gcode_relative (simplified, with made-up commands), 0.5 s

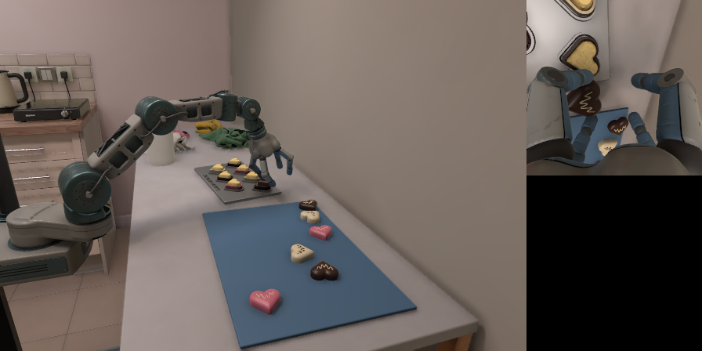R 795 75 91, 43 6 -90, 73 -61 31, 84, tips 0 -56 158, 48 0 157, 0 48 157, -55 0 157. Base. Camera 394 -1010 517, 29 89 -35, 95 -30 1

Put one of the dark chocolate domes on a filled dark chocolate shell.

G91 G1 X0.6 Y9.3 Z-5.9 A-0.2 B-0.4 C1.1 S81.0
M100 (index) 1.3 0.0 0.0
M100 (middle) 0.0 1.3 0.0
